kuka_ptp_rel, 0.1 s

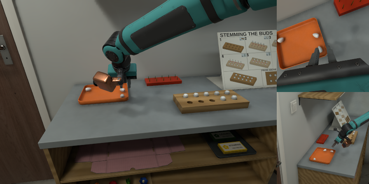R joints -22 6 107 -32 49 -115, 755 187 865, 48 -23 -84, -43 -90 1, 25. Camera 107 411 1155, 82 -37 -43, -42 -91 -3

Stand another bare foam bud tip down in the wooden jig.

PTP_REL {A1 0.01, A2 0.29, A3 0.07, A4 0.25, A5 -0.79, A6 -0.78}
